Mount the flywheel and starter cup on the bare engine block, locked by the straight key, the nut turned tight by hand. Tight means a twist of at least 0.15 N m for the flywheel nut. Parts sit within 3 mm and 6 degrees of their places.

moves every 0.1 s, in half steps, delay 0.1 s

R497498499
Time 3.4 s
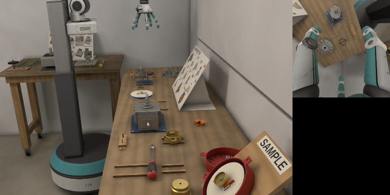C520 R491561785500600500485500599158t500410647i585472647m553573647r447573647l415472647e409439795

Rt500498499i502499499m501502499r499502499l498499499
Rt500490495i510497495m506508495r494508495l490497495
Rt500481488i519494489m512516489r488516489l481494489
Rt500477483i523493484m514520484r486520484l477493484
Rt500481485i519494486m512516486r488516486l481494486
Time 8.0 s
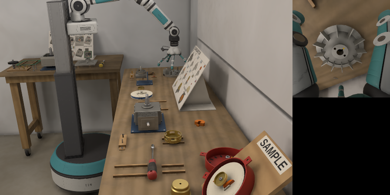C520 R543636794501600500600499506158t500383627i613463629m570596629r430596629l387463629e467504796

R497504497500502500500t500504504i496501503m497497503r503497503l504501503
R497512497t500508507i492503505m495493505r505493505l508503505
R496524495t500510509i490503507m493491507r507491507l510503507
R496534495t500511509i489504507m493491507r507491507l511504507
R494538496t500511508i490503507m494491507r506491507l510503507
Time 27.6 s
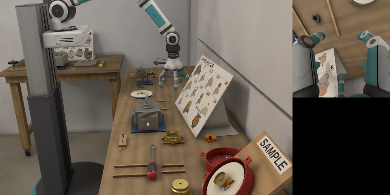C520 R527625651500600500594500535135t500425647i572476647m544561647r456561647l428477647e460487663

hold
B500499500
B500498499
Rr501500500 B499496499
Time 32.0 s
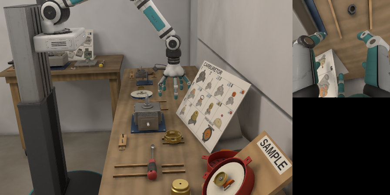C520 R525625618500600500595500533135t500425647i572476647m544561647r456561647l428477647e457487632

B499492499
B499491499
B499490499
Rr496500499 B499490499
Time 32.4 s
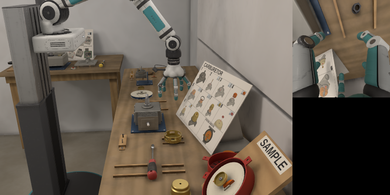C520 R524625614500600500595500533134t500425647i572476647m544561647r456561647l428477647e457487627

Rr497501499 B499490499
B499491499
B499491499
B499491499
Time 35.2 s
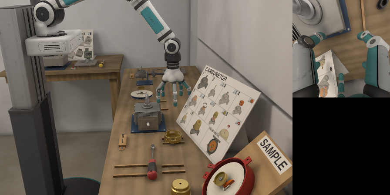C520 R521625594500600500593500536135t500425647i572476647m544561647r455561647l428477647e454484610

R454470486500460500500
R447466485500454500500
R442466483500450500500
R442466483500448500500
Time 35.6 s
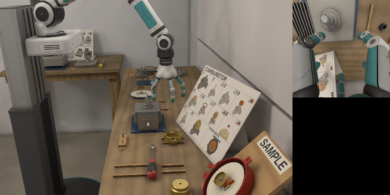C520 R510618591500600500577500563135t500425647i572476647m544561647r455561647l428477647e447474608

R440464483500448500500
R442464484500450500500
R444466484499452503500
R450470486499456503500
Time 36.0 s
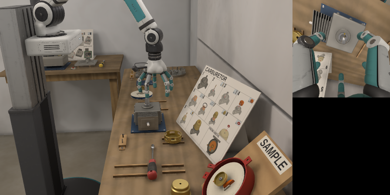C520 R496610587500600500543500590135t500425647i572476647m544561647r455561647l428477647e439465606

R462478489500466500500
R472486491500478500500
R483498497500488500500
R493508499
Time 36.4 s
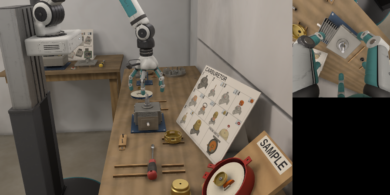C520 R490607585500600500526500597135t500425647i572476647m544561647r455561647l428477647e435461606

hold
hold
hold
hold
hold
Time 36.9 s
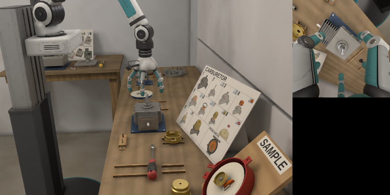C520 R490608585500600500525500597135t500425647i572476647m544561647r455561647l428477647e436461605

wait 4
Rt500499500i503499500m501500500r500501500l498499500
Rt500496500i512496498m503503500r498504500l488496498
Rt500491501i528491492m506508500r494508500l472491492
Rt500491501i530491489m507509500r493509500l470490489
Rt500491500i528491485m506508500r494508500l472491485
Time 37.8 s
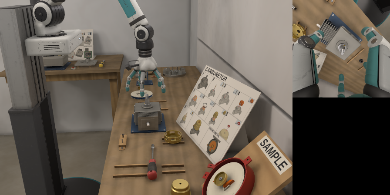C520 R490608585500600500525500597152t500416647i596469641m550568647r450568647l404469641e436461605

Rt500494499
Ri509497492m501502500l491497492
hold
hold
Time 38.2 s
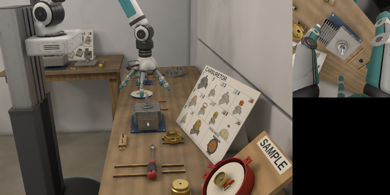C520 R490608585500600500525500597158t500410646i612464630m553573647r447573647l388464629e436461605

R504496505496502500500t500504500m498497500r502497500
R514492511491504500500t500508500i501500500m496494500r504494500l499500500
R527486521487508499500t500510500m494492500r506492500
R537480529479514498500t500511500m494492499r506492499
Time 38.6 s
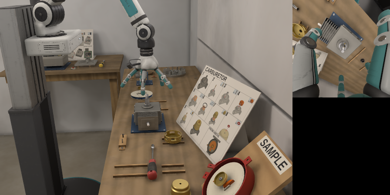C520 R495606588500600492530507595145t500420647i613463629m548565647r452565647l387463629e437461609

R550476537474518496500t500508500m494492499r506492499
R557474542469520494500t500506500m494492500r506492500
R560472545466522493500t500505500m494491500r506492500
R562472544467524491500t500505500m493491500r507491500
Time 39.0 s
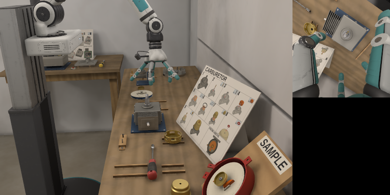C520 R506601596501596472543525587126t500428647i613463629m541557647r459557647l387463629e440462621

R563476537466524489500t500506500m493491500r507491500
R563482528466522487500t500507500m493491500r507490500
R561492518466520487500t500508500m493490500r507490500
R561500508467520484500t500508500m493490500r507490500
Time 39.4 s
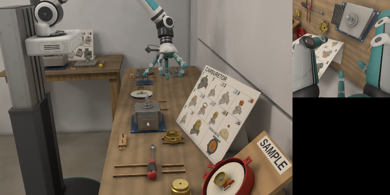C520 R522597602502583445561542567099t500437647i613463629m532544647r468544647l387463629e448471631

R560508497467518484500t500508500m493490500r507491500
R559516489466518483500t500508500m493490500r507491500
R559520484467516480500t500509500m493490500r507490500
R558520482467514480500t500510500m493490500r507490500
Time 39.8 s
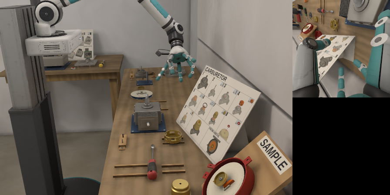C520 R534600600503569427573548549077t500446647i613464629m525534647r475535647l387463629e457488637

R553518482469514481500t500511500m497496500r503496500
R548516485473510484500t500511500m497496500r503496500
R534512487479506488500t500511500m498497500r502497500
R517508490487504491500t500511500
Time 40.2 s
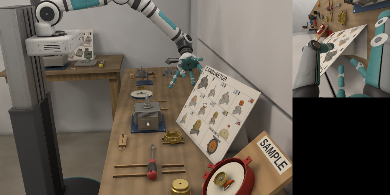C520 R545603597504552415582547532058t500459647i613464629m521528647r479529647l387463629e463507640

R506502495t500505498i499500501m496495498r504495498l501500501
R501498497t500501500i500499500m500499500r501499500l500500499
Rt500502500i500500499
Rt500508498i499500501m497496498r503496498l501500501
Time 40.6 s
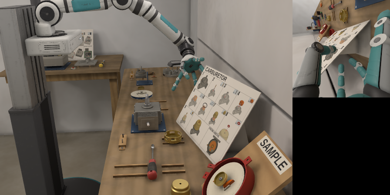C520 R546604597504550414584546530050t500465646i612463630m519526646r481526646l389464631e463510640

Rt500500501i500500499m500501500r499501500l498499498
Rt500500501i503499497l496499496
Ri503499497l497499497
hold
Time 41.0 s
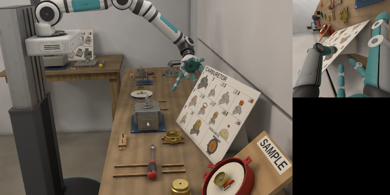C520 R546604597504550414584546531049t500467647i611464631m519526646r481526646l389464631e463510640

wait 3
R497498497
hold
hold
R497502488t500502499i501500499m500500501l499500499
R497508479t500506499m498497500r502497500
R499516468t500506500
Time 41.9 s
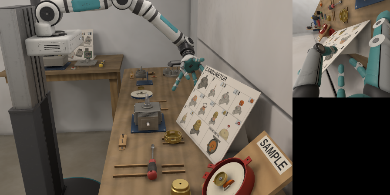C520 R546604595504550414584546530049t500468647i611464631m519526647r481527646l389464631e463510639

R500520461m497496500r502497500
R500520456t500504500m497496500r503497500
R499518459499502498500t500503500m497496500r502497500
R499514468r503496500
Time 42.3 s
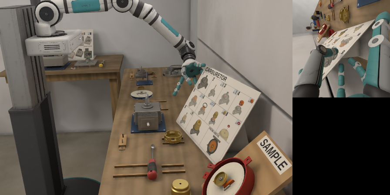C520 R547609587504550414584546530038t500475647i611464631m516522647r483523646l390464632e464514634

R498510477500500500500t500501500r500499500
R499504487t500507497i501500499m497496498r503496498l499500499
Rt500501500i502499498m500499500r501498500l498499498
Rt500499501i503499497l497499497
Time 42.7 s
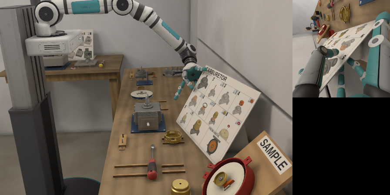C520 R547611583504550413584546530029t500479645i610464632m513518646r486520646l390465632e464516633

Rm501501501r500500501
Rt500500501i502499498m500500501
Rt500505500m497497500r502497500l498499498
Rt500506500m497496500r503496500
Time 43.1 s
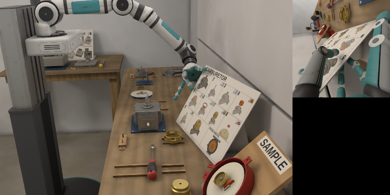C520 R547611583504550413584546530029t500478647i612463630m514518647r486519646l389464631e464516633

Rt500506500i501500499m497496500
Rt500506500m497496500r503496500
Rt500506500m497496500r503496500
Rt500506500m497495500r503496500
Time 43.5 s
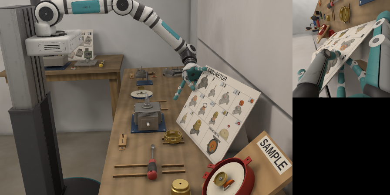C520 R547611583504550413584546530016t500486647i611464631m510514647r489514647l388464630e464516633

Rt500506500m497495500r503496500
Rt500506500m497495500r503496500
Rt500506500m496495500r503496500
Rt500501499m496495500r503496500
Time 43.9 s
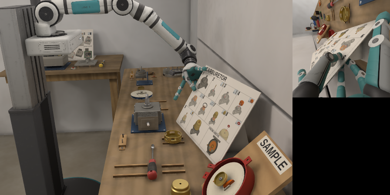C520 R547611583504550413584546530005t500492648i611464631m507509648r492510647l388464630e464516633

Rm497496501r504495500
Rm499499498r505494501
Rt500504498m497496497
Rt500510495i501500499m493492494r506494494l501500500
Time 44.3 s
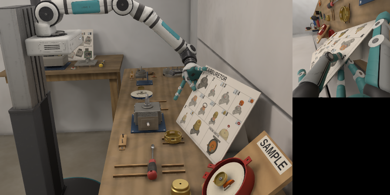C520 R547611583504550413584546530003t500491647i611464631m507508648r494507650l388464630e464516633

Rt500516491i498501502m489487491r509490489l503501503
Rt500519488i495502505m487484488r511487486l506502505
Ri493502506l506502505
Rt500517489i493502505r510487489l506502505
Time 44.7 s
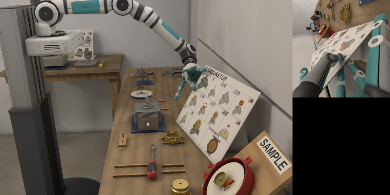C520 R547611583504550413584546530000t500494646i606466635m506507648r494507647l394465635e464516633

Ri494502504l506502505
Ri496501503m488484487
Ri494502504
B500504500
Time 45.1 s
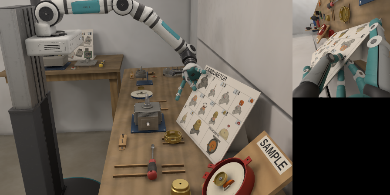C520 R547611583504550413584546530000t500494646i599468641m505507648r494507647l400467640e464516633

Ri498501501r510488490 B501511500
Ri498501501 B501520500
Ri498501501 B502528500
Ri497501502 B502535500
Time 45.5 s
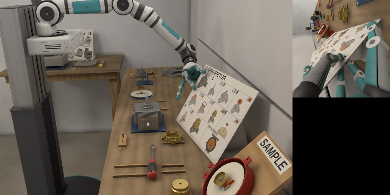C520 R547611590504550414584545530000t500494646i596469642m505507648r494507647l400467640e465516640

B502542500
Ri497501501m488483487r510489491 B502548500
Ri499500500 B503553500
B504558500
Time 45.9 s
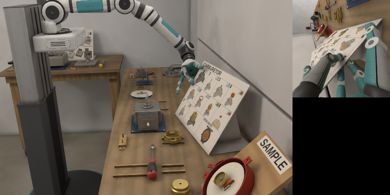C520 R548611611504550413584546530000t500494646i592470644m505507648r494507647l400467640e466516661

Ri497501501m487483486r511487489 B504562500
B504566500
B504568500
B504569500
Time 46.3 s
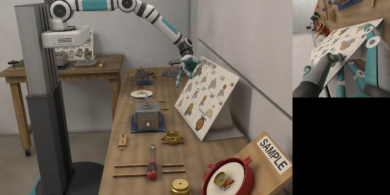C520 R550611640503550413584546530000t500494646i590471645m505507648r494507647l400467640e468516690

B503569500
B503569500
B504568500
Rt499517489m488482486 B504566500
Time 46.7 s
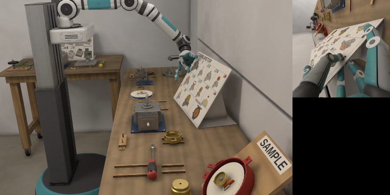C520 R552611674504550413584546530000t500494646i590471645m505507648r494507647l400467640e469516721

B504562500
B503558500
B503553500
B502547500
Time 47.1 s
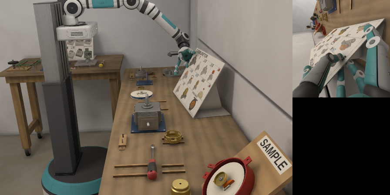C520 R553611697503550413584546530000t500494646i590471645m505507648r494507647l400467640e471516747

B502541500
B502534500
Rt499516490m489481486 B502527500
B501519500
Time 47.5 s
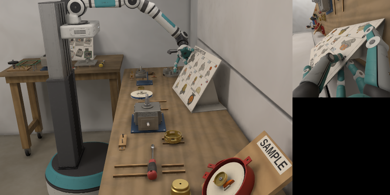C520 R554611713503550413584546530000t500494646i590471645m505507648r494507647l400467640e472516762

B501511500
hold
hold
hold
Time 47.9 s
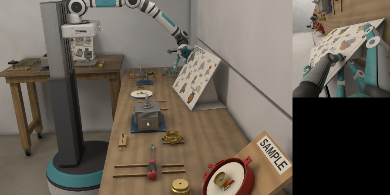C520 R554611715503550413584546530000t500493647i590471645m505507648r494507647l400467640e472516765

hold
hold
R494498501500504500500
R490498502500508500500
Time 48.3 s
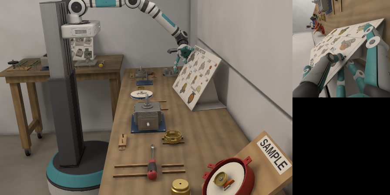C520 R554611715502550413584546528000t500493647i590471645m505507648r494507647l400467640e472517765

R488498503500512500500
R486496504500516500500
R486498504500514500500
R488498503500510500500
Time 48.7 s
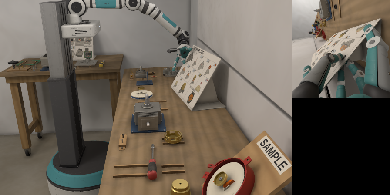C520 R551611716493550414587546519000t500493647i590471645m506506648r494507647l400467640e472520765

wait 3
Rt500508495m494490493r505493495
Rt500501500m499500500r500499500
Rt500499500m500501500r500501500
Rm500501500r500501500
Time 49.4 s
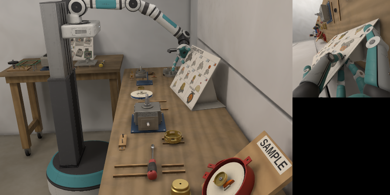C520 R551611716492550414587546518005t500491647i590471645m507508648r493509648l400467640e472521766

Rt500500499m500500499r500500499
Rt500499499m500500499r500500499
Rt500495499i502499499m502503499r498503499l499500499
Rt500491499i511496494m504506499r496506499l493498495
Rt500489500i513496492m505508499r495508500
Rt500489500i513496492m506509499r494510500l491497493
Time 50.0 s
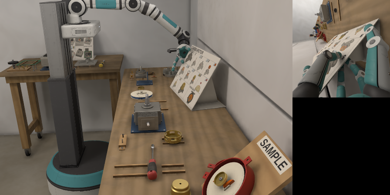C520 R551611716492550414587546518014t500485646i595469642m509511647r491512646l397467638e472521766

Rt500490500i512496491m506510500r493510500l493498494
Rt500490500i509497493m507510500r493510500l494498495
Rt500489500i508497494m507510500r493510500
Rt500489500m507510500r493510500l497499497
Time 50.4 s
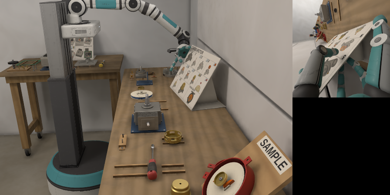C520 R551611716492550414587546518040t500472646i609465633m516522646r483523646l389464631e472521766

Rt500489500m507510500r493510500
Rt500489500m507510500r493510500
Rt500491500
Rt500495500m503505500
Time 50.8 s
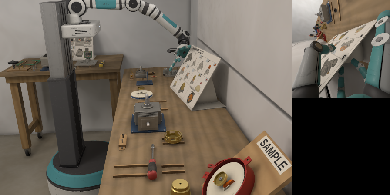C520 R551611716492550414587546518071t500457646i613463629m525534646r474535646l387463629e472521766

hold
hold
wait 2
R496496502502500499500
R497492508504500498500
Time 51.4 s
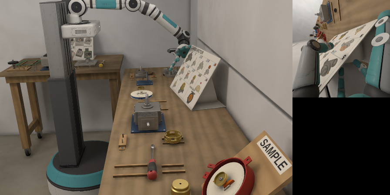C520 R551611717492550414587546518075t500455646i613463629m526537646r473537646l387463629e472521766

R499482518505498498500
R500474529510496498500
R502466539515496495500
R502460548517496494500
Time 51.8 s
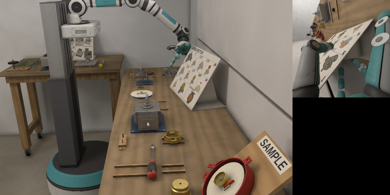C520 R552605725496558419588541524075t500455646i613463629m526537646r473537646l387463629e471511768

R502460548517494494500
R502464543515494495500
R501472532512496497500
R500480520508498499500
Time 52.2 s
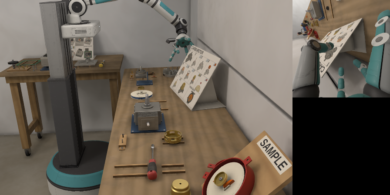C520 R552599734501566425588536532075t500455646i613463629m526537646r473537646l387463629e469500771

R498490510
R499494503502500499500
hold
hold
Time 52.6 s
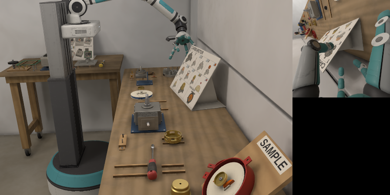C520 R553598735501567425588535532075t500455646i613463629m526537646r473537646l387463629e468498771

hold
Rt500496501m503503501r498503501
Rt500477502m514518502r487518502
Rt500453497m528538497r473538497
Rt500444486i500500499m537551484r463550484
Rt500453480m529540482r471540482
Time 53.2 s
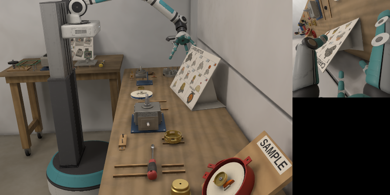C520 R553598735501567425588535532158t500411645i612463630m551571646r449571646l387463629e468498771

Rt500472484m518525483r481525483
Rt500487491
hold
Rt500498496
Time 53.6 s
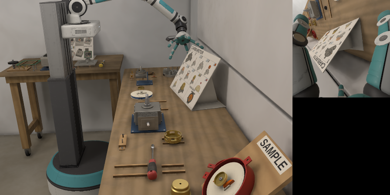C520 R553598735501567425588535532158t500384629i612463629m569595629r430595629l387463629e468498771

Rt500499497r500501499
Rt500499499
R497500503
R494502511
R492508526504502498500
